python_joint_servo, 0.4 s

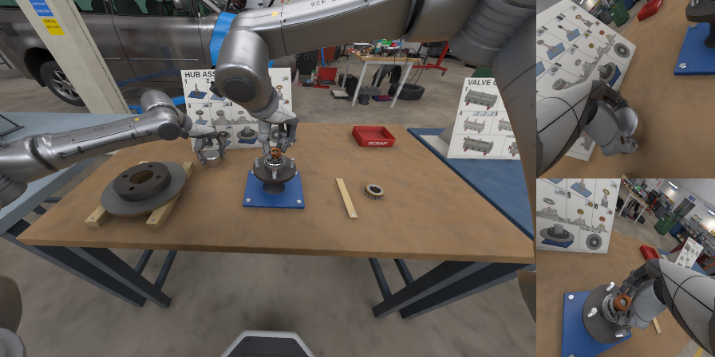R joints 120 36 -91 96 -90 97 -61, 548 -2 147, 0 0 -100, 77 -64 0, 37, tips 14 24 134, 26 77 135, 7 77 135, -11 44 71. L joints 67 68 -59 111 78 -57 20, 678 227 27, 0 0 -100, -77 64 0, 54, tips 12 -12 134, 26 -82 135, 6 -83 135, -11 -47 60. Torso joints 530. Base. Camera 139 4 415, 74 2 -67, 3 -100 0
right.servo_j([2.091, 0.635, -1.581, 1.678, -1.569, 1.693, -1.062])
right.gripper.move(0.037)
right.move_thumb(0.014, 0.024, 0.134)
right.move_index(0.026, 0.077, 0.135)
right.move_middle(0.007, 0.077, 0.135)
right.move_ring(-0.011, 0.044, 0.071)
left.servo_j([1.164, 1.185, -1.033, 1.932, 1.364, -0.993, 0.343])
left.gripper.move(0.054)
left.move_thumb(0.012, -0.012, 0.134)
left.move_index(0.026, -0.082, 0.135)
left.move_middle(0.006, -0.083, 0.135)
left.move_ring(-0.011, -0.047, 0.060)
torso.move(0.530)
base.move(0.000, 0.000, 0.000)

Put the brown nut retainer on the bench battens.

right.gripper.move(0.025)
right.move_thumb(0.014, 0.027, 0.135)
right.move_index(0.026, 0.069, 0.135)
right.move_middle(0.007, 0.069, 0.135)
left.gripper.move(0.056)
left.move_thumb(0.012, -0.011, 0.134)
left.move_index(0.026, -0.084, 0.135)
left.move_middle(0.006, -0.085, 0.136)
left.move_ring(-0.011, -0.046, 0.060)
